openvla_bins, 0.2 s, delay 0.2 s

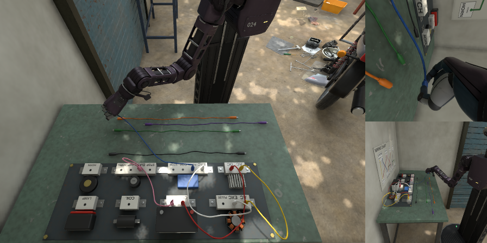R -299 -33 708, -71 25 66, -26 77 -58, 1, tips 15 28 91, 16 47 91, 5 37 55, -8 33 50, -18 33 45. Base. Camera 636, 0 -56 -83

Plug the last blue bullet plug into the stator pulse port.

161 146 109 111 155 124 0 128 131 126 128 125 126 128 129 128 128 129 127 128 128 128 128 128 128
